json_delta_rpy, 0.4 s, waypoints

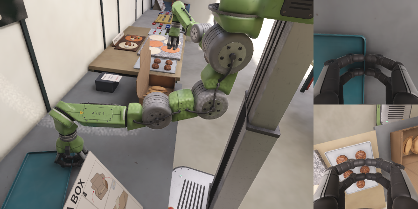R 404 -545 193, 0 14 -99, 2 99 14, 0, tips 19 -7 130, 18 6 131, -18 6 130, -18 -7 130. L 544 364 2, 5 2 -100, -88 -47 -5, 0, tips 19 4 129, 18 -10 130, -18 -10 130, -18 4 130. Base. Camera 95 776 697, 23 -78 -58, -94 -32 7

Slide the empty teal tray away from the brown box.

{"right": {"position": {"x": 0.4, "y": 0.4, "z": 0.2}, "thumb": {"thumb_x": 0.0, "thumb_y": 2.5, "thumb_z": -0.6}, "index": {"index_x": 0.0, "index_y": -2.3, "index_z": -1.5}, "middle": {"middle_x": 0.0, "middle_y": -3.0, "middle_z": -1.0}, "ring": {"ring_x": 0.0, "ring_y": 1.1, "ring_z": -0.7}}, "left": {"position": {"x": 28.0, "y": 62.7, "z": 0.4}, "rotation": {"roll": 0.2, "pitch": -0.4, "yaw": 8.9}, "thumb": {"thumb_x": 0.0, "thumb_y": -12.5, "thumb_z": -9.9}, "index": {"index_x": 0.0, "index_y": 21.4, "index_z": -15.3}, "middle": {"middle_x": 0.0, "middle_y": 22.0, "middle_z": -15.5}, "ring": {"ring_x": 0.0, "ring_y": -22.1, "ring_z": -17.8}}, "base": {"forward": -0.3, "left": -0.1, "turn_left": 0.0}}
